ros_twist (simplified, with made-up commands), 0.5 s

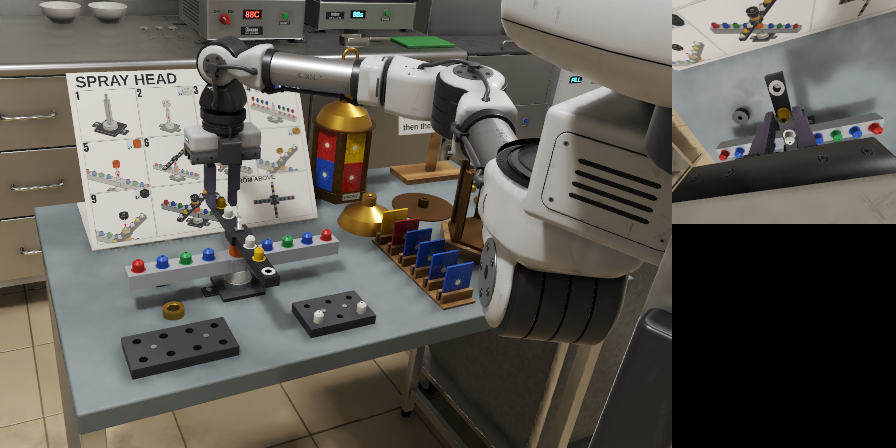R 825 -121 118, 0 1 -100, -37 -93 -1, 25. Base. Camera 76 507 590, 56 -69 -46, -75 -66 9

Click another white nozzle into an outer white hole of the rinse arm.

twist: {linear: {x: -0.071, y: 0.003, z: 0.077}, angular: {x: 0.00, y: 0.00, z: 0.00}}
gripper: {position: 0.025}
cmd_vel: {linear: {x: 0.000, y: 0.000}, angular: {z: 0.000}}
